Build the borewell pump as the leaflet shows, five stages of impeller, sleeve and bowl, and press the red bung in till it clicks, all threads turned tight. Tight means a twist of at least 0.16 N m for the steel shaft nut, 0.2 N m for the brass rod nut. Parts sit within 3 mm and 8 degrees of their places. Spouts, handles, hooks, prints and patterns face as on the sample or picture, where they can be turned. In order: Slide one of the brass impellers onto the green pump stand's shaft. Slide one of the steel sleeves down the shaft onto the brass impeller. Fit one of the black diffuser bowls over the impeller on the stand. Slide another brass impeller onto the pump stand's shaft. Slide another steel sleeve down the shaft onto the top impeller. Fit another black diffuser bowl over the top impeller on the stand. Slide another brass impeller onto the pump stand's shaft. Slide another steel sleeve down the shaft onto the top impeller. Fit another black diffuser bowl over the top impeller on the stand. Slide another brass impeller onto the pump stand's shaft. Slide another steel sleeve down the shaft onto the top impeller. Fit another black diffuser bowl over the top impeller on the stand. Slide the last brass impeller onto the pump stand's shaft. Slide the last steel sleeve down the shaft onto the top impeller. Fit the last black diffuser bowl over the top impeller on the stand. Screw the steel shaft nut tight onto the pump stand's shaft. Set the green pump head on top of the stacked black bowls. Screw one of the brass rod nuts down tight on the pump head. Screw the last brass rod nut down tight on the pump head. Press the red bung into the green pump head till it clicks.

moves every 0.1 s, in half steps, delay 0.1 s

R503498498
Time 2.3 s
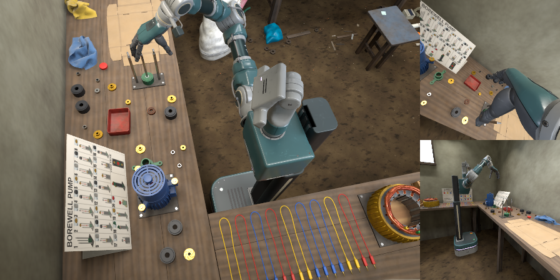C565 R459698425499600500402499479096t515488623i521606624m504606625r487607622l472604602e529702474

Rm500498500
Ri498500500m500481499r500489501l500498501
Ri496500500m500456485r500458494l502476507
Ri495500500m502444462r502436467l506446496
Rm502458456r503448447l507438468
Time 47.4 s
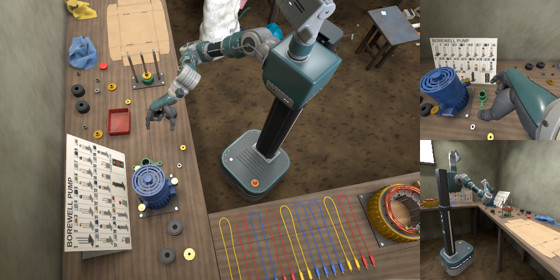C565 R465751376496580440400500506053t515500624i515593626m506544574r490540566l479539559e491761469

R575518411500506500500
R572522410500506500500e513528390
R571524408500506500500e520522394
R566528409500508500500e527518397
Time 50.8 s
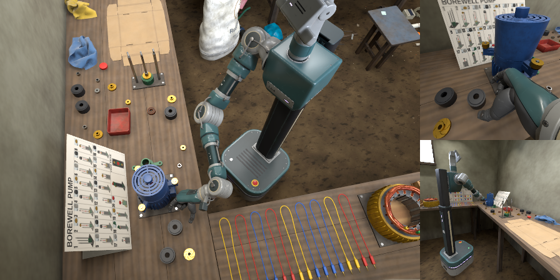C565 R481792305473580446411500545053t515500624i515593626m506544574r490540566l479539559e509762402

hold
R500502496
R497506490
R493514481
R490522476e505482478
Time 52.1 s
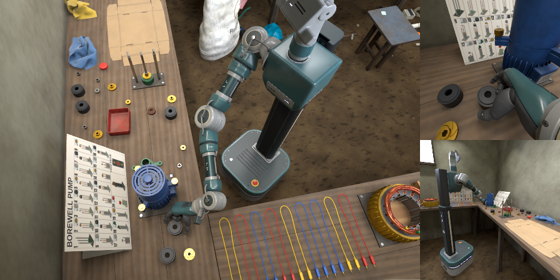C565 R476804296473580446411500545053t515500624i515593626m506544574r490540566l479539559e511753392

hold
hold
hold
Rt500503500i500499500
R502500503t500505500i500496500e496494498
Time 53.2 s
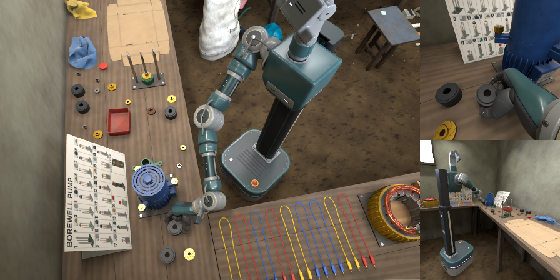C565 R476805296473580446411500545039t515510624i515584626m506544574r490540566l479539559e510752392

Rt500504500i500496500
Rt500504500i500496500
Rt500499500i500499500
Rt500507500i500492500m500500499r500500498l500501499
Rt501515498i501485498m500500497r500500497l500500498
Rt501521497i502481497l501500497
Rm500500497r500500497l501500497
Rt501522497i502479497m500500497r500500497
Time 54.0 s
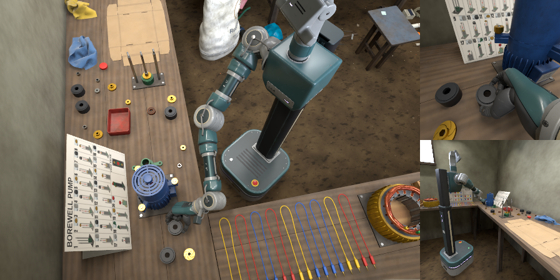C565 R476805296473580446411500545035t515513624i515581625m506544572r490540564l479539557e510752392

Rm500500497r500500497l500500498
Rm500500497r500500497l500500498
Rm500500497l500500498
Rm500500497r500501497l500501498
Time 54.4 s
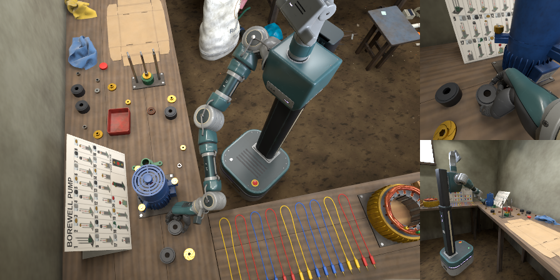C565 R476805296473580446411500545034t515513625i515581625m506544567r490540560l479539554e510752392

R503494501
R503490501m500500497l500501498e493486500
R503476501r499501498e485478495
R504464500e478466495
R510444497500498500500m500501498l500501499e474462495
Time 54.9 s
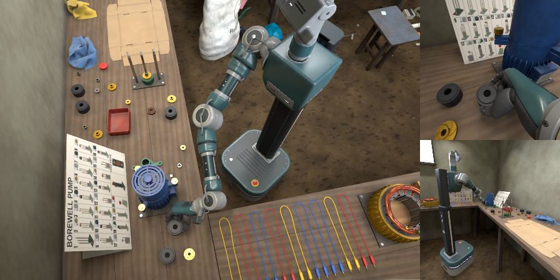C565 R476802296473580446411500545034t515513625i515581625m506544564r490541557l479540551e507748392

R514428492500496500500r500502499e476462496
R519412489500494500500e480462491
R523400484500494500500e481450488
R527394484500492500500e481438484
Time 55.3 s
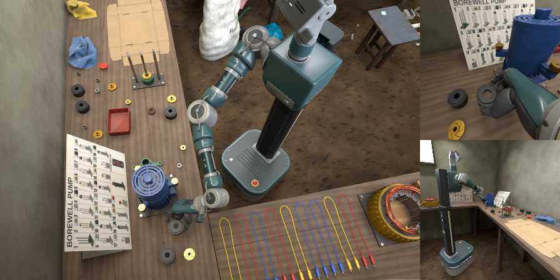C565 R479786294474580445409500542035t515513625i515581625m506545562r490543556l478541551e502740391

R528392485500492500500e484438484
R529392490500490500500e485446490
R528390492500488500500e485450495
R525390499500488500500e485450498
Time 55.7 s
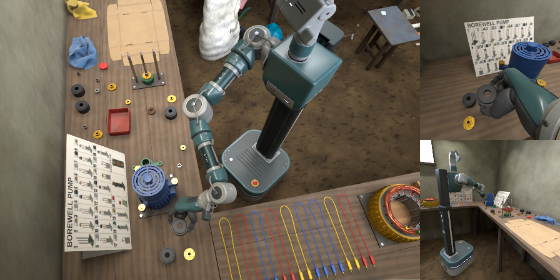C565 R484764291478580444407500536035t515513625i515581625m506545562r490543556l478541551e498728389

R522390505500488500500e481448504
R519390512500486500500
R517390520500484500500
R512394532500482500500
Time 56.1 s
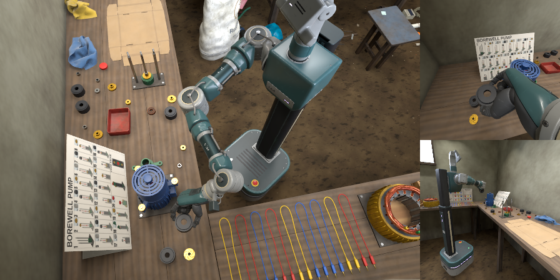C565 R489741292484580442404500527035t515513625i515581625m506545562r490543556l478541551e493718391

R509398541500480500500e463454536
R504404554500478500500e458454546
R500408563500478500500
R495418573500476500500t502522496
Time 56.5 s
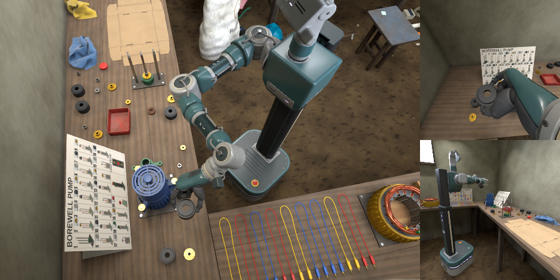C565 R490721302492580440401500513035t515513625i515581625m506545562r490543556l478541551e485709400

R489426579500476500500
R484438589500476500500
R481446593500476500500e457492591
R480456598502476499500e460492601
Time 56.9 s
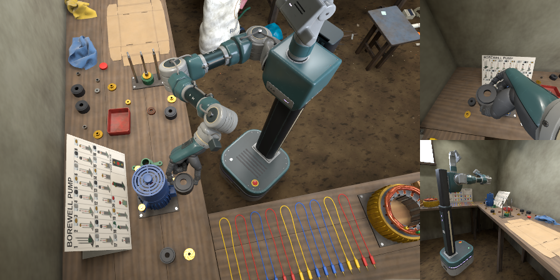C565 R488706319502579439400500496035t515514624i515582625m506545562r490543556l478541551e476706417

R476464601502476499500
R475472602500476500500
R474478597500478500500
R480484582501482502500
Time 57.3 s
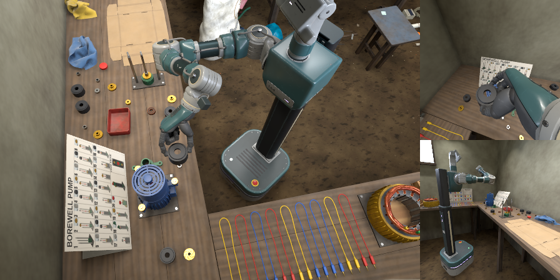C565 R482699340513580441402500479035t515514624i515582625m506545562r490543556l478541551e470707439

R484488566501484502500
R490492546502490499500
R494496529502494499500
R500498512
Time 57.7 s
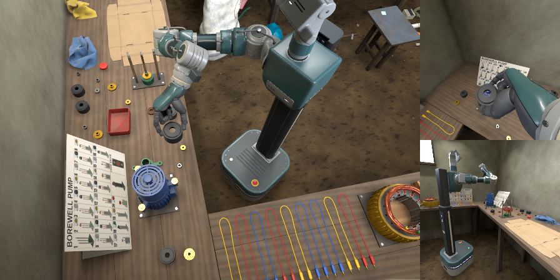C565 R479697353518580443405500470035t515514624i515582625m506545562r490543556l478541551e469709450

R502498503
hold
hold
hold
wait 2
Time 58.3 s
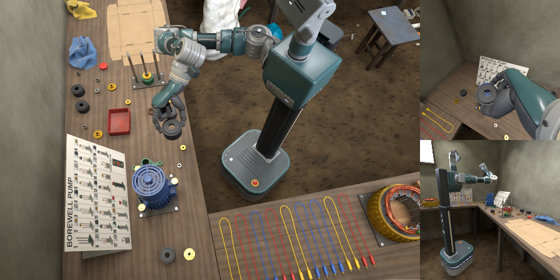C565 R478697354518580443405500469035t515514624i515582625m506545562r490543556l478541551e469709451

hold
B499497495
B496488481
R504498502 B490476463
B485465447
B483459438
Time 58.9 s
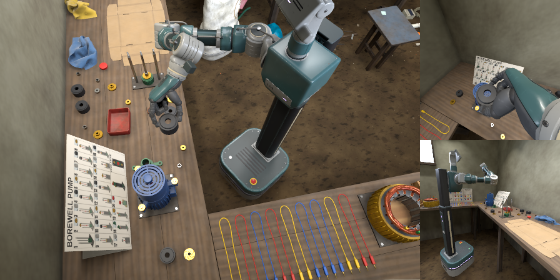C565 R472698367514581442403500476035t515514624i515582625m506545562r490543556l478541551e469709471

B483459438
B485465447
R506500487 B490476463
B495489482
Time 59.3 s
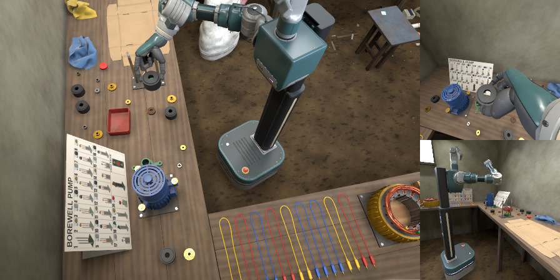C565 R457697407505580440400500492035t515514624i515582625m506545562r490543556l478541551e472709504

R504500488500500500500
R502500492
Rt503521497
hold
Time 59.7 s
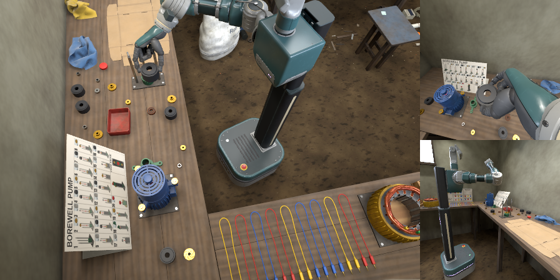C565 R457697408504580440400500494035t515514624i515582625m506545562r490543556l478541551e472709505

hold
hold
hold
hold
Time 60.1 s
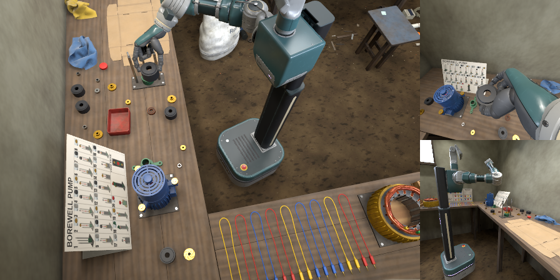C565 R457697410504580440400500494035t517513625i515581625m506545562r490543556l478541551e472709506

Rt500521497
hold
R502498503
R499500510
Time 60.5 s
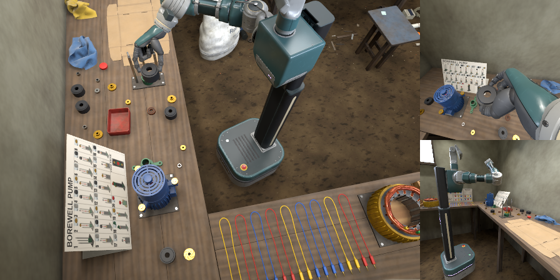C565 R457697409504580440400500494035t516513625i515581625m506545562r490543556l478541551e472709506

R492502521500498500500
R483508534500494500500
R473518549500492500500
R466528565500488500500
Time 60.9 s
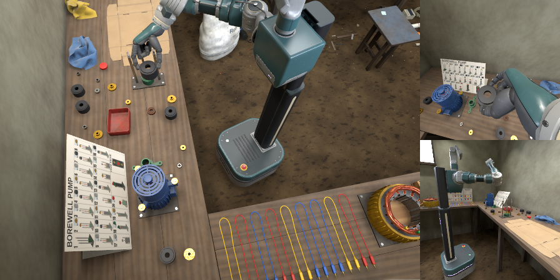C565 R454699415505580440400500491035t516513625i515581625m506545562r490543556l478541551e475711514

R463536574500488500500
R463542578498490501500
R465548582498492501500
R467548585500492500500
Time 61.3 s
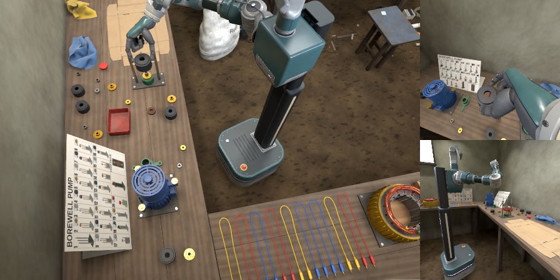C565 R446707430510580440401500484035t516513625i515581625m506545562r490543556l478541551e485716532

R471546587
R474546588
R475546590501498502500
R476546592
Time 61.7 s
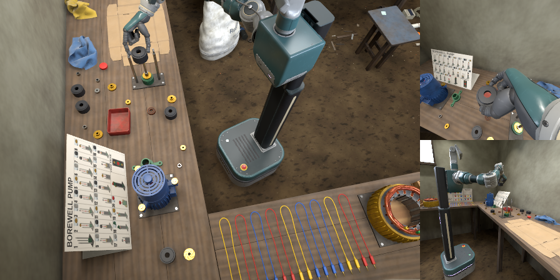C565 R439717449512580441402500481035t516513625i515581625m506545562r490543556l478541551e500713548

R477548591
R477550591
R479550590
R482550590500500500500e550462526
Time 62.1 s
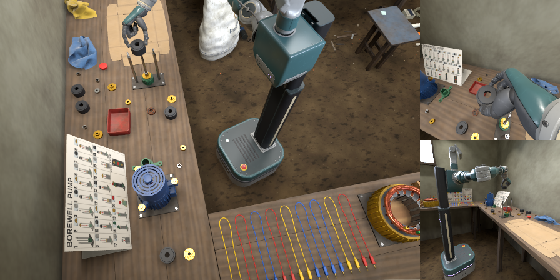C565 R434727468512580441402500480035t516513625i515581625m506545562r490543556l478541551e514702558

R483552587e538472517
R482550586
R485550579
R489542567
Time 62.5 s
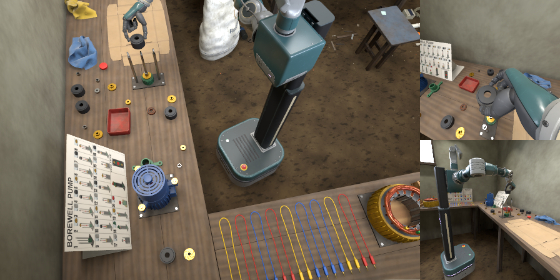C565 R430738486512580441402500480035t516513625i515581625m506545562r490543556l478541551e520698560

R493530551
R496518533
R500512519
hold
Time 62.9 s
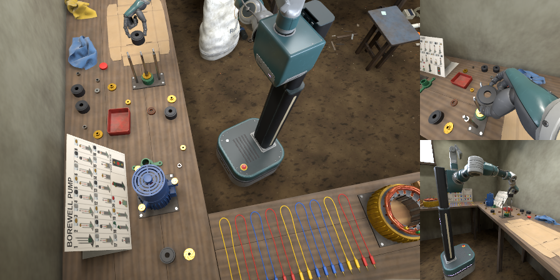C565 R428744496512580441402500479035t516513625i515581625m506545562r490543556l478541551e522697561

hold
hold
hold
Rt500521496
hold
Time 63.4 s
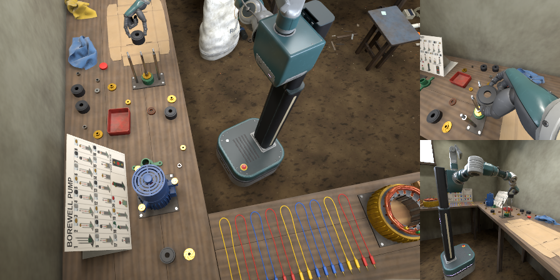C565 R428745497512580441402500479035t516513625i515581625m506545562r490543556l478541551e522697561

hold
hold
hold
R502498496
hold
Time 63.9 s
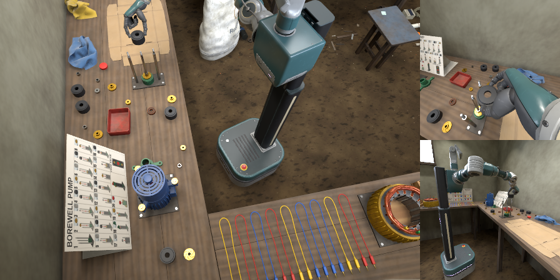C565 R428745497512580441402500479035t515514624i515581625m506545562r490543556l478541551e522697561

hold
R503496498
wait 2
R505498492
R507498484
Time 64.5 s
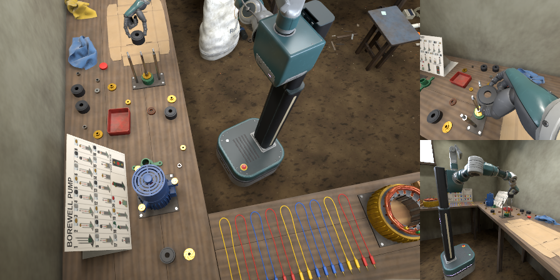C565 R428745497512580441402500479035t515514624i515581625m506545562r490543556l478541551e522697561

R509500469
R511500456
R513502448
R514502450
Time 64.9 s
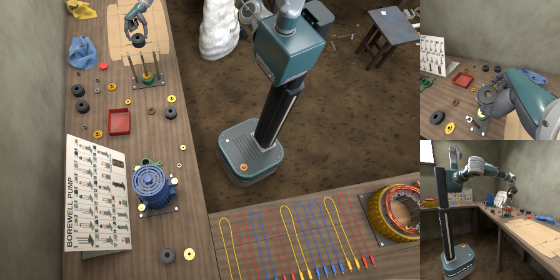C565 R429745490512580441402500479035t515514624i515581625m506545562r490543556l478541551e520698560

R511506461
R508510474t503521497
R506516487
R504522495
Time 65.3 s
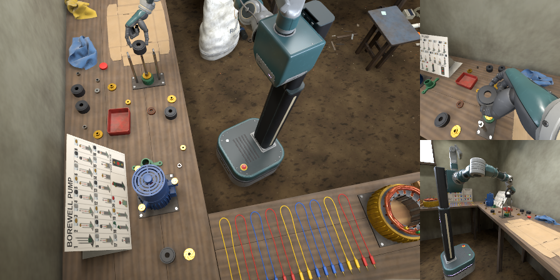C565 R430747483512580441402500479035t515513624i515581625m506545562r490543556l478541551e518699560

R503528498
R503536498
R502546499
R502556499
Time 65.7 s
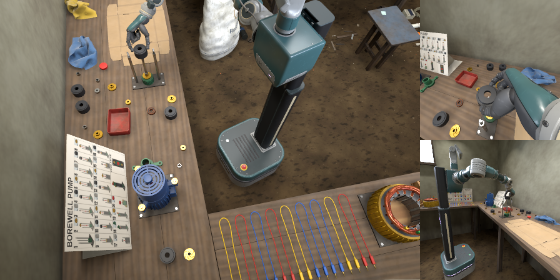C565 R431754483512580441402500479035t516513624i515581625m506545562r490543556l478541551e517700559

R504564500
R503568498
R503568498
R503570498
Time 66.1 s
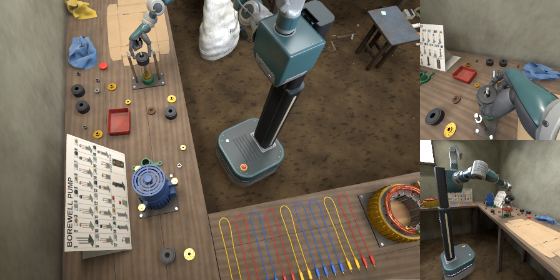C565 R430767483512580441402500479035t516513624i515581625m506545562r490543556l478541551e514704558

R504570500
R503570498
R503566498t501521497
R503558498
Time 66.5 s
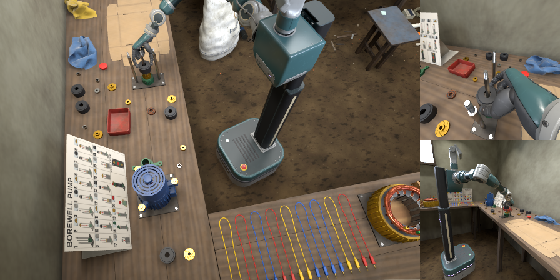C565 R431783483513580441402500479035t516513624i515581625m506545562r490543556l478541551e510709556

R499544498
R498532497500502500500
R500516493
R505506492
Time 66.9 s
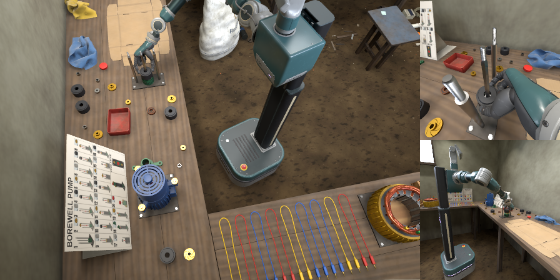C565 R430792483512580441402500480035t516513624i515581625m506545562r490543556l478541551e508713554

R510502494
R512502497
R509502504
R507502508
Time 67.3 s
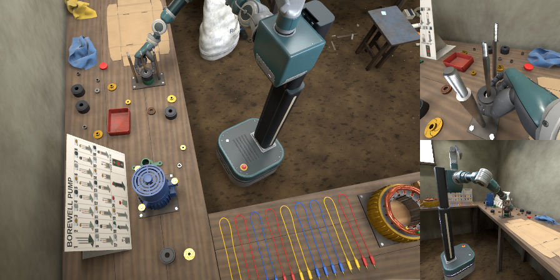C565 R431792482512580441402499480034t516514624i515582625m506545562r490543556l478541551e509713554

R501502506t499520497
R498502504
R495502499
R495498491
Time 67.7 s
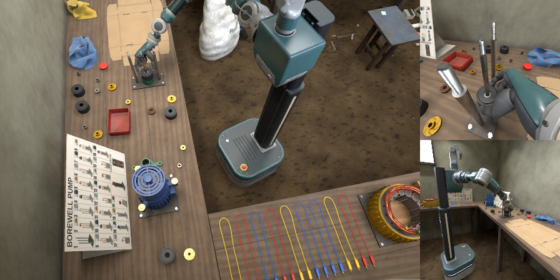C565 R430793483512580441402500480034t515514625i515582625m506545562r490543556l478541551e508713554

R500498488
R505498490t502521496
R510500494
R511500498
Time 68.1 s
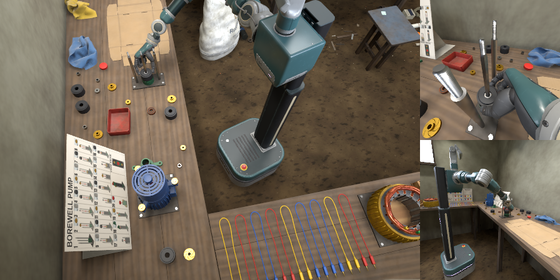C565 R430793482512580441402500480035t514514624i515582626m506545562r490543556l478541551e508713554

R508500502
R505500504
R502500503
R498500501
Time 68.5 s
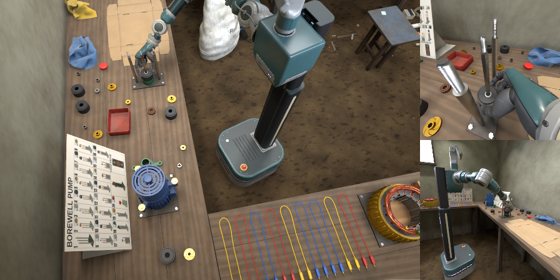C565 R431793483512580441402500480034t514514624i516582626m506545562r490543556l478541551e508713554

R498500497
R499500494
R501502495
R505504497t503521497
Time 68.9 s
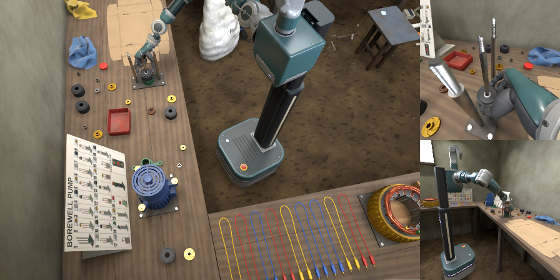C565 R430794483512580441402500480035t515514624i515582625m506545562r490543556l478541551e508714554

R505504497
R505504497
hold
hold
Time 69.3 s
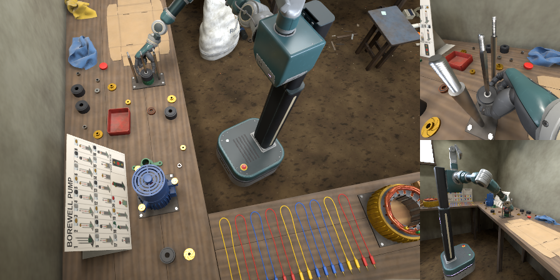C565 R430794483512580441402499480035t516514624i516582625m506545562r490543556l478541551e508714554

Rt501513499i500487499
Rt500502500i500498500
Rt500499500i500501500
Rt500499500i500502500
Rt500498500i500502500
Rt500497500i500502500
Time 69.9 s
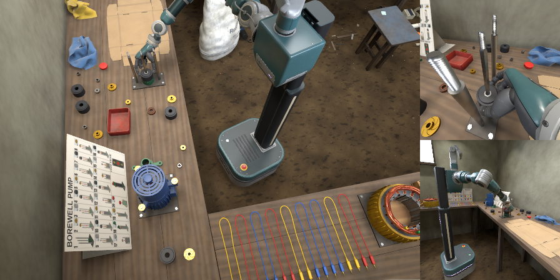C565 R430795483512580441402500480038t516512625i516585625m506545562r490543556l478541551e508714554

Rt500495500i500504500m500499503r500498502l500499501
Ri500503500m500498507r500499504l500499503
Ri499500500m500499508r500497505l501498507
Rm500499507r500499506
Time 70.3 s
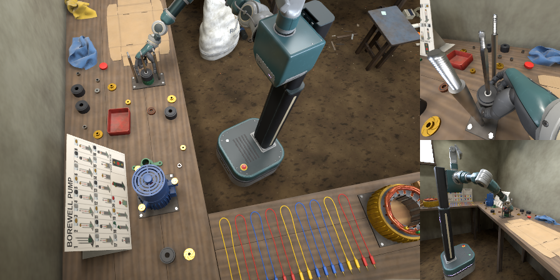C565 R431795483512580441402500480043t516507625i515588626m506543568r490541559l478540554e508714554

Ri500499500m500500505r500500504l500500503
Rt499500500m500500504r500500504l500500502
Rr500500502l500500502
R502496496r500500502
R502494496
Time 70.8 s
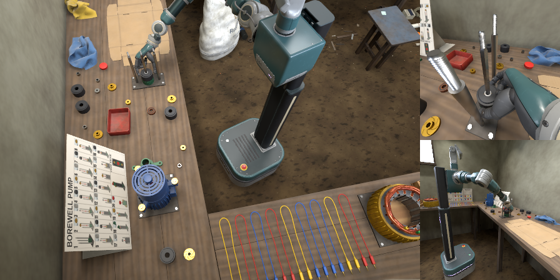C565 R431795483512580441402500480043t515507625i515587626m506543574r490540565l478539559e508714554

R502492499r500500501
R503492501
R500492504
R500492512
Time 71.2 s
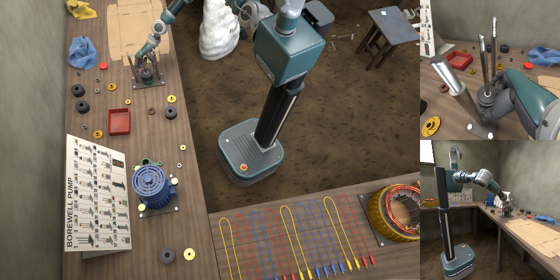C565 R431794483512580441402500480043t515507625i515587626m506543574r490540566l478539559e508713554

R496490521
R495488531
R491486540
R494488544
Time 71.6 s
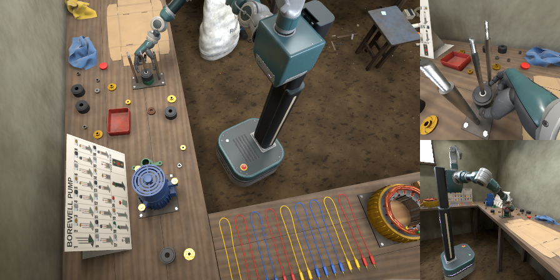C565 R429792488512580441402500480043t515507625i515587626m506543574r490540566l478539559e510711555

R493490539
R495492531
R498494520
R500496512
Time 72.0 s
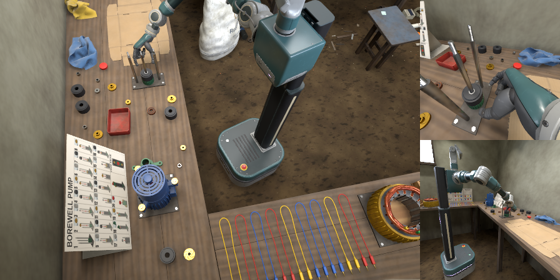C565 R428790496512580441402500480043t515507625i515587626m506543574r490540566l478539559e511710556

hold
hold
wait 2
Rt500497500i499504500
Rt500490500i499511500
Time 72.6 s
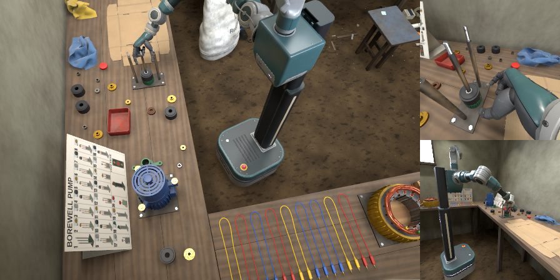C565 R428790497512580441402500480044t515506625i515587626m506543574r490540566l478539559e511709556

Rt500484499i500516499
Rt500484498i500514498
Ri501508498
hold
